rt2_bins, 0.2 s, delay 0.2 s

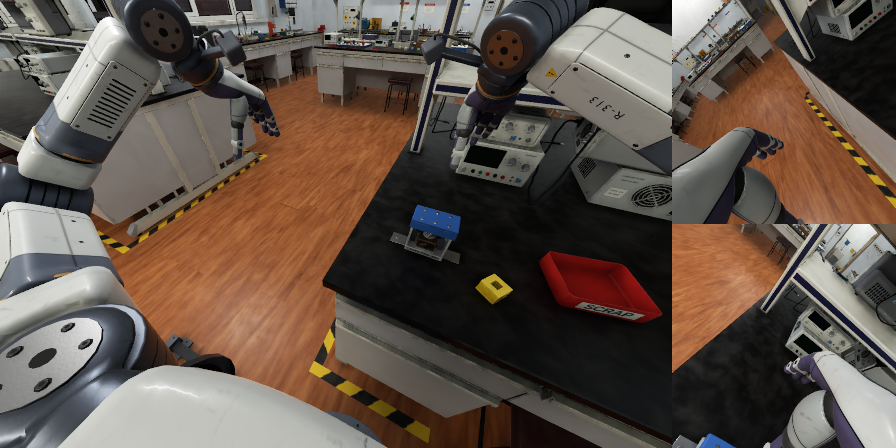R 625 6 236, 0 0 -100, 100 0 0, 96, tips 15 -12 123, 21 106 124, 4 106 125, -13 107 122, -28 104 102. L 467 394 241, 0 0 -100, -100 0 0, 96, tips 15 12 123, 21 -106 124, 4 -106 125, -13 -107 122, -28 -104 102. Base. Camera 124 38 449, 64 31 -70, 44 -90 0

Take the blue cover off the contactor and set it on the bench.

0 128 128 128 128 128 128 0 128 128 128 128 128 128 128 128 128 128 128 128 128 128 128 128 128 128 128 128 128 0 128 128 128 128 128 128 128 128 128 128 128 128 128 128 128 127 139 128
